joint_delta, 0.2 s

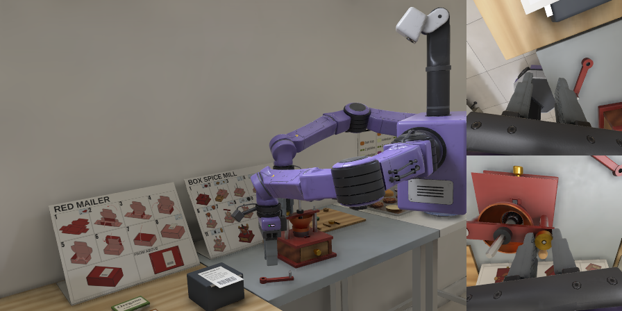R joints 105 -10 68 64 89 90 -124, 493 121 168, 0 0 -100, 25 97 0, 24. L joints 85 86 84 118 -66 -97 -81, 415 378 113, 0 0 -100, 60 -80 0, 34. Torso joints 830. Base. Camera -137 1360 568, 55 -82 -15, -84 -54 -7

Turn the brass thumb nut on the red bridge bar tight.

R496499503497495503808476 L500500500499500501499500 B500500500
